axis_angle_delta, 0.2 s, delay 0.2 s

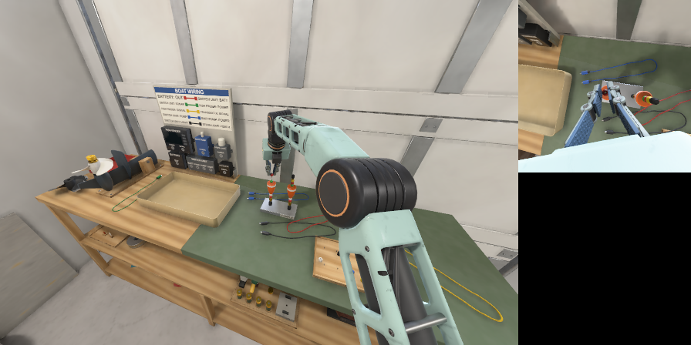R 552 535 217, 34 29 -90, 65 -76 0, 14. Camera -8 188 616, 68 51 -53, 60 -80 0

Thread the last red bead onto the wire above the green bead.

position: -0.1 -0.1 -2.2; gripper: 0.9
